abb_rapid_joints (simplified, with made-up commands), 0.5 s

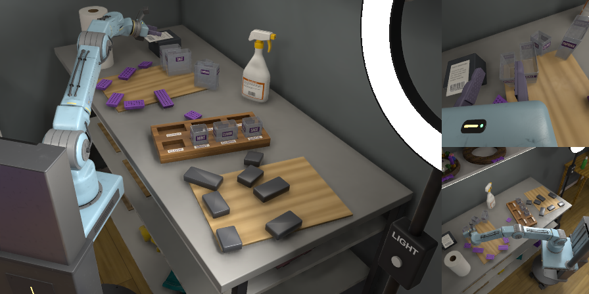R joints -10 62 5 42 -100 76 -105, 852 -4 197, 56 -76 -33, -80 -60 1, 56. Torso joints 587. Base. Camera -869 -665 936, 79 17 -59, 23 -97 3
MoveAbsJ [-10.2,61.6,4.6,42.4,-100.2,75.6,-105.5], v10, fine, tool0;
g_MoveTo 56.0;
Set_torso [586.5];
Set_base [0.0,0.0,0.0];

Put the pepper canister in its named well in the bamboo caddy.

MoveAbsJ [-10.5,71.8,2.5,30.7,-99.9,76.5,-106.0], v150, fine, tool0;
